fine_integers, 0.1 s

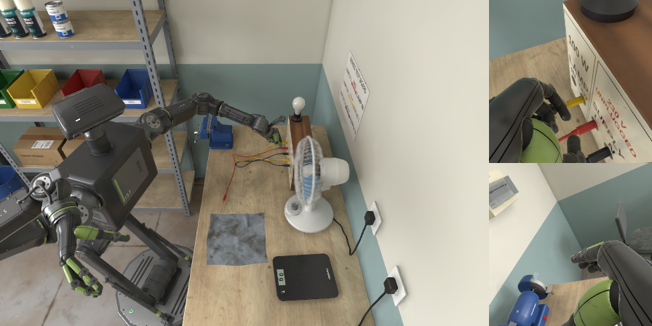R 345 -357 1375, 89 10 -45, 13 -99 5, 96, tips 15 -12 123, 21 106 124, 4 106 125, -13 107 122, -28 104 102. L 504 592 933, 51 -4 -86, 24 -95 19, 10, tips 18 -30 107, 18 -65 109, 6 -44 66, -10 -41 58, -22 -41 53. Base. Camera 720 -561 1977, -24 66 -71, 95 32 -2
34522,-35675,137495,-26452,-2180,-16244,9600,1494,-1206,12306,2112,10566,12424,394,10633,12532,-1255,10669,12162,-2816,10436,10223,50426,59180,93300,28846,4247,7814,979,1781,-2955,10719,1774,-6515,10855,627,-4352,6610,-1012,-4116,5822,-2199,-4063,5297,0,0,0

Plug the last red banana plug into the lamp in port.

34478,-35696,137498,-26449,-2180,-16248,9600,1492,-1200,12307,2112,10562,12425,393,10631,12533,-1256,10666,12164,-2816,10434,10224,48384,56575,95277,28845,2812,7743,1249,1773,-2791,10672,1774,-6615,10755,627,-4352,7210,-1012,-4016,6422,-2099,-3963,5797,-1,-8,0
